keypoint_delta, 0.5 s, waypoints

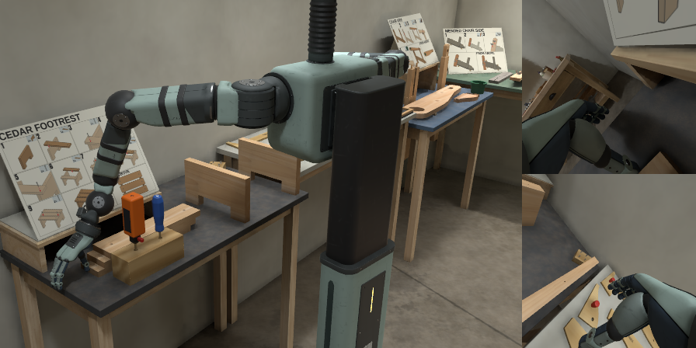R 95 615 1961, 0 100 1, -81 0 59, 80, tips 13 -7 104, 17 85 105, 3 86 105, -11 86 102. L -473 813 1268, -1 100 0, 62 0 79, 81, tips 13 8 104, 18 -89 104, 3 -89 105, -11 -90 102. Base. Camera 832, 1 38 92, 100 -2 0

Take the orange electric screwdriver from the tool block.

R500500500504500497496500503m500501500 L529500537500499501500500501t500506498i500500500m500500500r500500500 B500500500
